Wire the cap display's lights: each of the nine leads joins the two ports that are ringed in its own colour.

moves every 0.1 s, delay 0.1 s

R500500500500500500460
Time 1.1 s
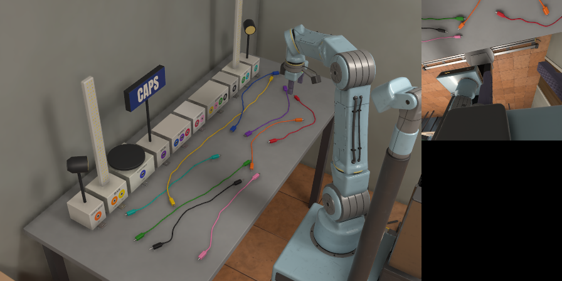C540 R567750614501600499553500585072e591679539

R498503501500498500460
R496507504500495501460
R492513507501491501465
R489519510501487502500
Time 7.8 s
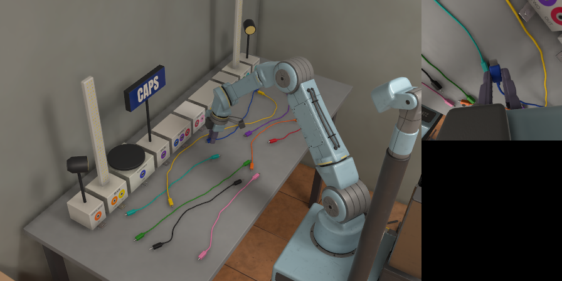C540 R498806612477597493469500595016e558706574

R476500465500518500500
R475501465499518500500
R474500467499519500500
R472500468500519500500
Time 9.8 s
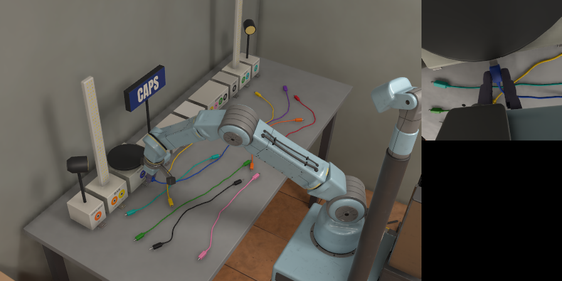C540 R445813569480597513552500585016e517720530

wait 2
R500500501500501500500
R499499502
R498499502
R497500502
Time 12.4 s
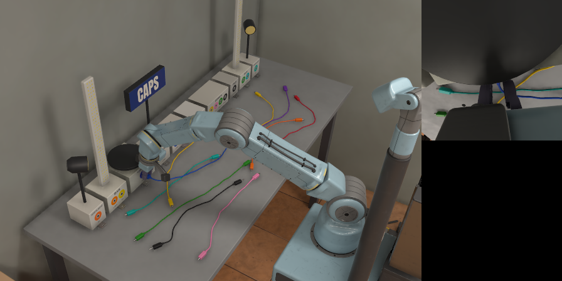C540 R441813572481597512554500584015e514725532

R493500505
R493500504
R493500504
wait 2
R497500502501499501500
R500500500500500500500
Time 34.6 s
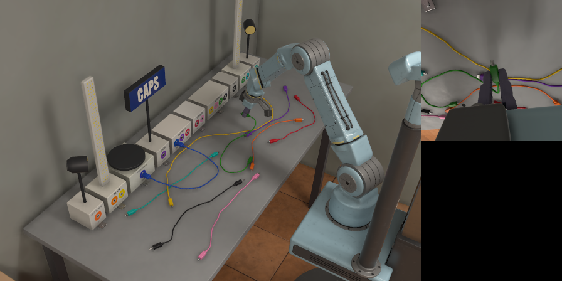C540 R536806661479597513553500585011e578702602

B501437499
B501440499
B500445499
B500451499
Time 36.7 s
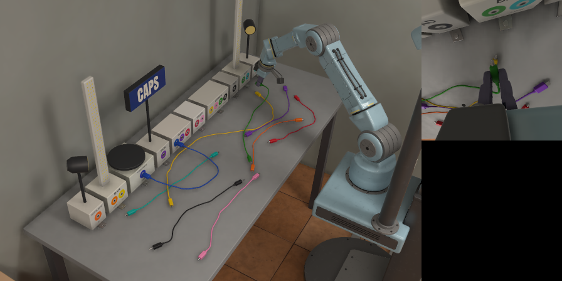C540 R549810717479597512552501585011e594717650

R484507515
R488503509
R494500504
R498500501
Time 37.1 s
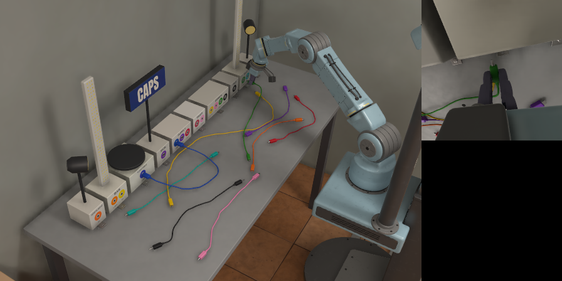C540 R542813725479597512553500585011e589727655

hold
hold
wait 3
R500500501
R499501502501500501500
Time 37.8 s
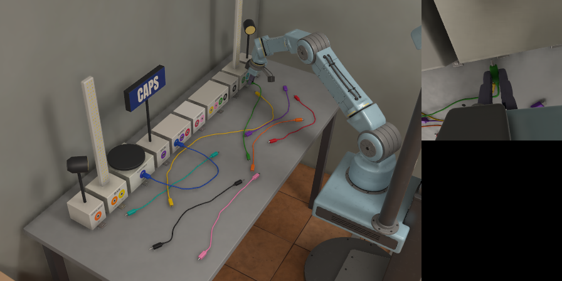C540 R541813725479597513553500585011e589728655

R498501502
R497500501
R497500501
R497500502
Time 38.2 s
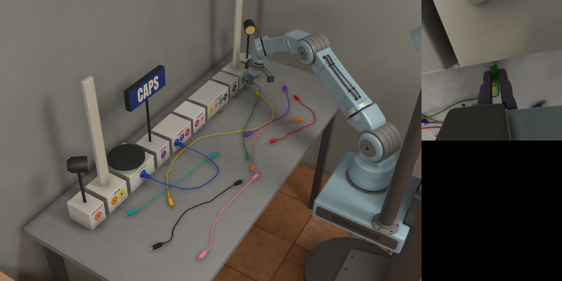C540 R540813726478597513553500585011e589728655

R497500502
R496500502
R497500502
R497500502
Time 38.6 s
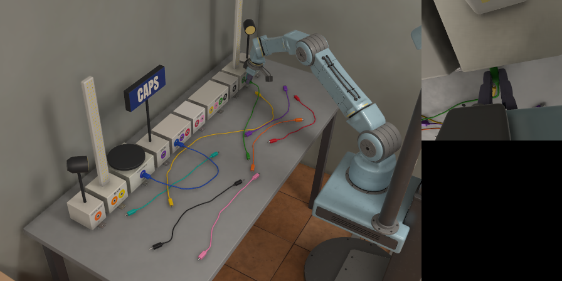C540 R539813727478597513553500585011e588730656

R496500502
R496500503
R495500503
R494500504
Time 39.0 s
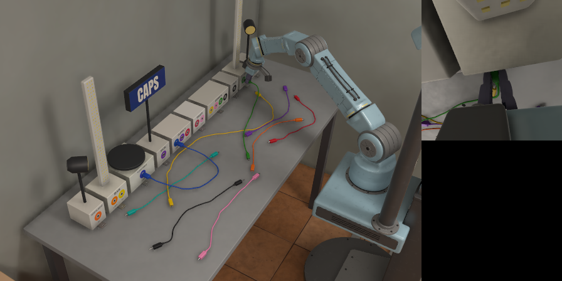C540 R538813727479597513553500585011e587731656

R494500504
R493500504
R492500505
R492500505
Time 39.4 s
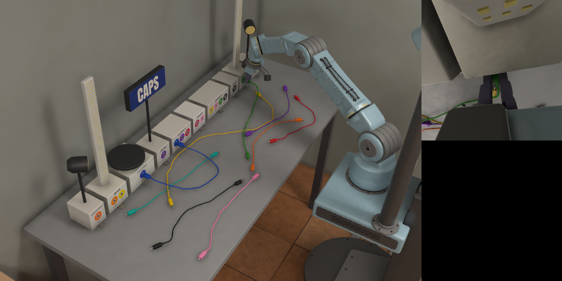C540 R537813728479597513553500585011e587733656

R493500505
hold
hold
R497500502501500501500
R500500500500500501500
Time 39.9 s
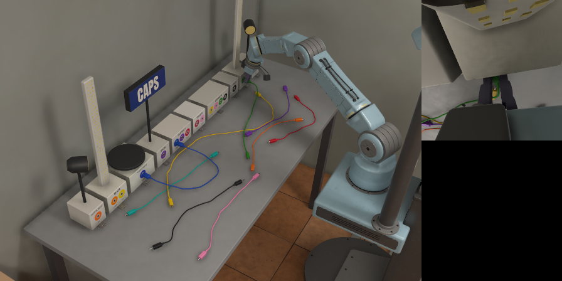C540 R537813728479597512553501585011e587733656

R501500500
R501500500500500500500
hold
hold
hold
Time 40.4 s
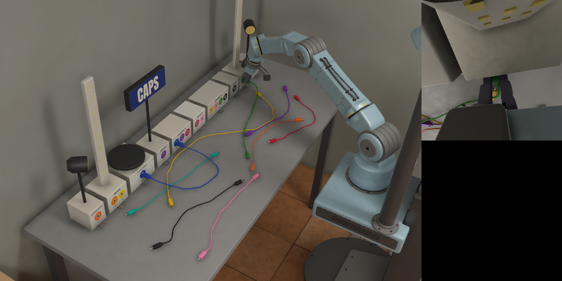C540 R537813728479597512553501585011e587732656

R501500500500500500510
R501500500500500500507
hold
hold
hold
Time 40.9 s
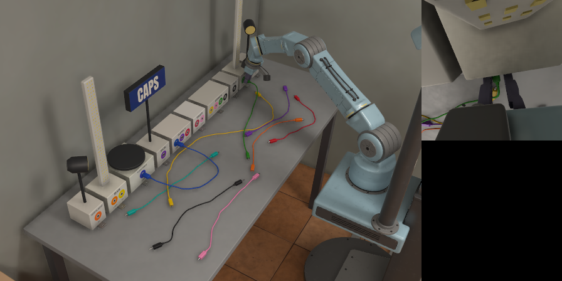C540 R537813728478597512553501585019e587732656

hold
R503493498500498500500
R507485495500496500500
R511481491500491500500
R513484488500485499500
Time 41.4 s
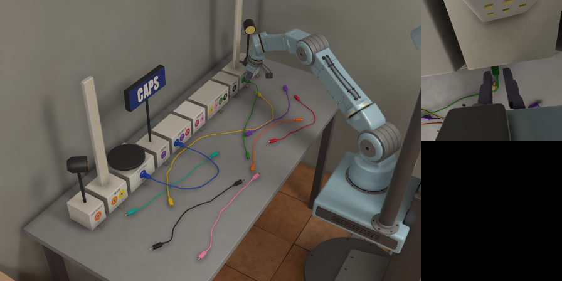C540 R539809726478597511549501587019e589729656

R512488483500482499500
R508491478500482500500
R503495471500482500500
R500499467500482500500
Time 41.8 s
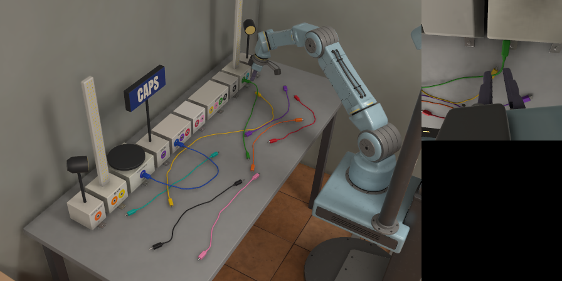C540 R543804718476597505525501597019e595720654

R497501464501481500500
R497501463501481500500
R497501463500482500500
R497502463499482500500
